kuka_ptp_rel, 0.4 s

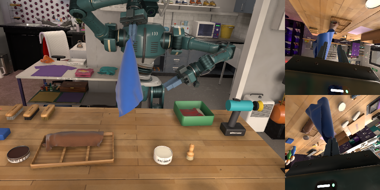R joints 127 25 -90 97 94 -93 95, 484 -69 461, 54 -1 -84, 34 92 20, 2. L joints 87 54 -90 97 132 -43 -60, 520 100 262, 19 -83 -52, 98 17 8, 32. Torso joints 497. Base. Camera 1352 -60 604, -90 5 -43, 3 100 6

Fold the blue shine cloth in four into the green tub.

R: PTP_REL {A1 1.44, A2 -6.35, A3 -2.82, A4 -5.71, A5 -0.81, A6 -5.48, A7 12.59}
R: GRIP(3.3)
L: PTP_REL {A1 -11.84, A2 0.27, A3 7.90, A4 -2.04, A5 10.77, A6 -0.37, A7 -14.71}
